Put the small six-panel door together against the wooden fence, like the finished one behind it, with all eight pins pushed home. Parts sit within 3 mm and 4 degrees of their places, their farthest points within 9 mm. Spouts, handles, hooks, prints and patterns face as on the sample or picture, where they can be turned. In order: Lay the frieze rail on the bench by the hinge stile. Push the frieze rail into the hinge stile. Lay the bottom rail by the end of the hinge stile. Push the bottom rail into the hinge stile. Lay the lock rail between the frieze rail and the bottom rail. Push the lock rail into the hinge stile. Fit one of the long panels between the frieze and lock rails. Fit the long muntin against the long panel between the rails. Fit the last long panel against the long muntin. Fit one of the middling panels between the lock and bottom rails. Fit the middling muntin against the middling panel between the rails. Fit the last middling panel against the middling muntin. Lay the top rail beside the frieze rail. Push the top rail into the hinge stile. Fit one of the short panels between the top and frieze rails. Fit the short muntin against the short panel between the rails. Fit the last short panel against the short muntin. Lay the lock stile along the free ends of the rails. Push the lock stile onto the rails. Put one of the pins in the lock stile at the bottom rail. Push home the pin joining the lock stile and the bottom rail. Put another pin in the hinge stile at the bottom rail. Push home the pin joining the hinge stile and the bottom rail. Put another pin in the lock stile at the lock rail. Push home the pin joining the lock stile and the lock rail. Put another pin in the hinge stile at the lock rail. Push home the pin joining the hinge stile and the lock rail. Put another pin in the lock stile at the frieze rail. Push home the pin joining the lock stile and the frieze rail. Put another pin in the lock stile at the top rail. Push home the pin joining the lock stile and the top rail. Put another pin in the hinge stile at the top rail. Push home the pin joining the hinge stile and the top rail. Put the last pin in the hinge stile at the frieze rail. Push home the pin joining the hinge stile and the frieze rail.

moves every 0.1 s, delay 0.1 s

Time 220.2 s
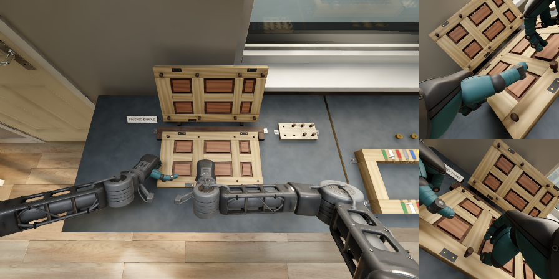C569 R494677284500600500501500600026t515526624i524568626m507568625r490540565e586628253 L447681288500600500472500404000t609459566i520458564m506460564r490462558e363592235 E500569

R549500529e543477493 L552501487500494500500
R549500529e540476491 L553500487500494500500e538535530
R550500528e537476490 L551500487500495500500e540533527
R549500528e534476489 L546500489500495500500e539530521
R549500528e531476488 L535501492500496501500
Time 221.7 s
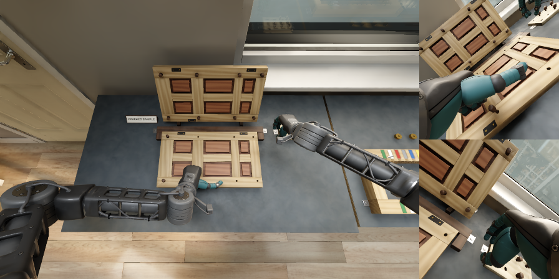C569 R574677329500600500501500600026t515526624i524568626m507568625r490540566e628595239 L485682278500600500486500401000t609459566i520458564m506460564r490462558e391617254 E500569

R547502527
R535512521
R521524513
R509526505
R503521501
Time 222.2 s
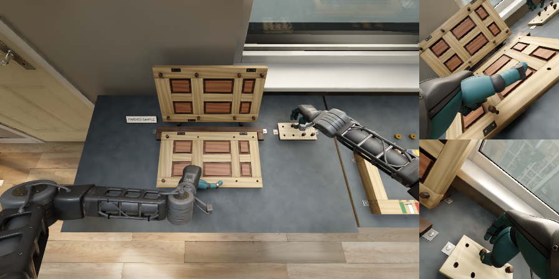C569 R595681341500600500501500600026t515526624i524568626m507568625r490540566e627594241 L485682278500600500486500401000t609459566i520458564m506460564r490462558e390617254 E500569

R500511500
R500504500
hold
hold
Rt500504500i500494499m500495500 L502506492
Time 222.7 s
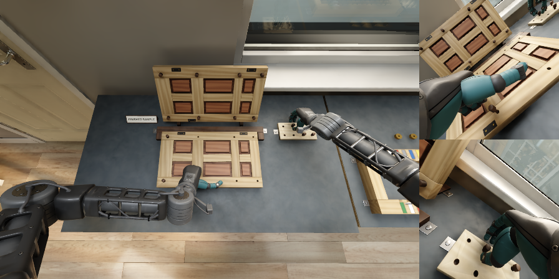C569 R596687341500600500501500600026t515526624i524568626m507568625r490540566e626597242 L485682278500600500486500401000t609459566i520458564m506460564r490462558e390617254 E500569

L504511485
R500500499t500504500i500494500m500495500 L505515485
Rt500504500i500496500m500495500 L503515491
Rt500504500i500496500m500495500 L501512496
Rt500504500i500495500m500495500 L500510497
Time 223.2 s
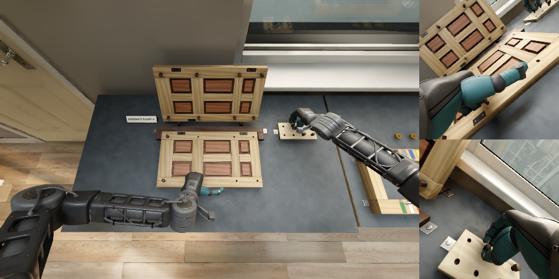C569 R596687341500600500501500600013t515532624i524560625m507560625r490540566e626597242 L486688273500600500486500401000t609459566i520458564m506460564r490462558e392620252 E500569

Rt500504500i500496500m500495500 L499510497
Rt500499500i500495500m499500500 L499513497m499500500
Ri500495500 L499515497m499500500
Rt500502499m500498499 L498516497m499500500e502502500
Rt500507499i499499499m500496499 L497516496m499499501e501501500
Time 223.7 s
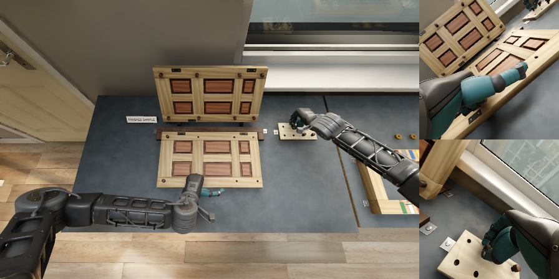C569 R596687341500600500501500600008t515532625i524553626m506558626r490540566e626597242 L487692272500600501486501401000t609459566i520458564m505460563r490462558e393622250 E500569

Rt500510497i499499498m500494498r500500497 L497514496m500499502
L497512495m501498503
Rt500509498i499497499r500500497 Lm502498503
Rt500508498m500494497r500500497
Lm502498503
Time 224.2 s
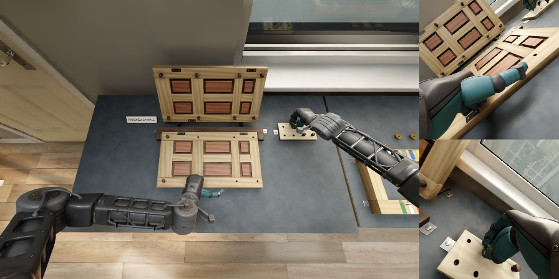C569 R596687341500600500501500600005t516535624i523553625m506557626r490540563e626597242 L487693272500600502486502401000t609459566i520458564m506459564r490462558e394622250 E500569

Rm500493497r500500497
Rt500509497r500501497 Lm500500502
Lm498500501
R500500498r500501498 Lm496501500
Rr500501498 Lm496501499
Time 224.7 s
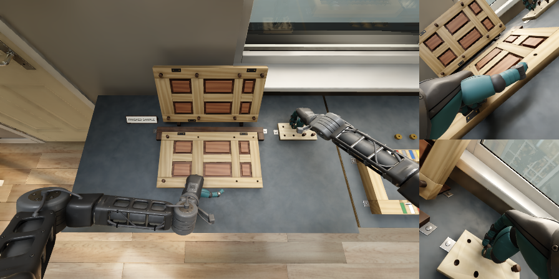C568 R596687341500600500501500600005t516535624i523553625m507557626r490541558e626597242 L486693272500600503486503401000t609459566i520458564m506460565r490462558e394622250 E500569

R500500498t500510497
Rr500501499 Lm499500499
Rm499492497 Lm502498500
Lm504497501
R501495498t500511497 L499511494
